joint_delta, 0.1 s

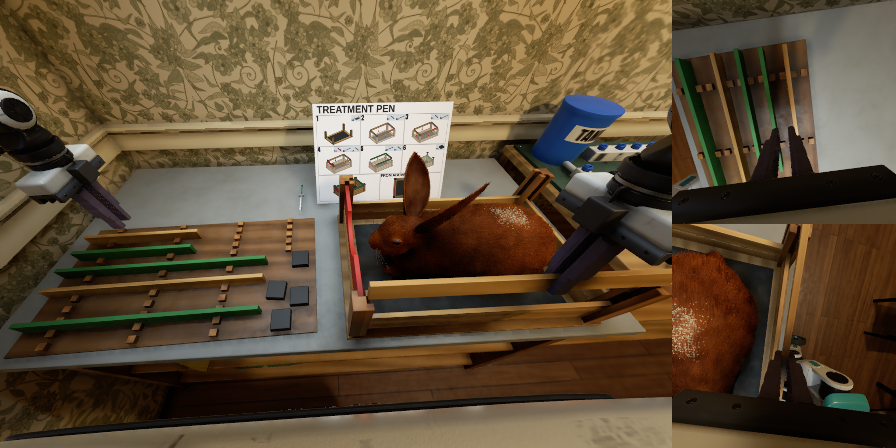R joints 130 84 -122 124 106 -103 -49, 290 -370 998, -19 1 -98, -98 0 19, 9. L joints 98 56 -107 57 100 -83 -89, 535 505 928, 0 -1 -100, 100 3 0, 15. Torso joints 375. Base. Head -3 50. Camera 147 -4 1340, 64 -3 -76, -5 -100 0

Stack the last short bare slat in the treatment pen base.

R500500500499501500500491 L438442513359512532419500 B500500500 E500499
